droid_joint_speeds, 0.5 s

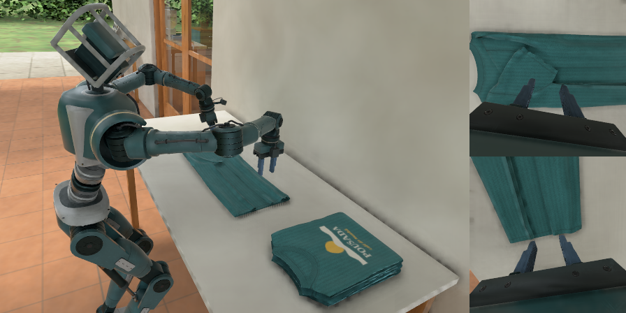R joints 100 39 -104 72 -80 85 -59, 564 -272 147, -1 0 -100, 100 0 -1, 45. L joints 102 33 -104 94 89 -71 47, 540 119 156, 25 -7 -96, -26 -97 0, 49. Torso joints 367. Base. Camera -140 -1140 757, 48 75 -45, 86 -51 6

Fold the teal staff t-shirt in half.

[0.00, 0.00, 0.00, -0.01, 0.00, 0.00, 0.00, 0.59, 0.00, 0.00, 0.00, 0.00, 0.00, 0.00, 0.00, 0.55, 0.000, -0.022, -0.150, 0.222]
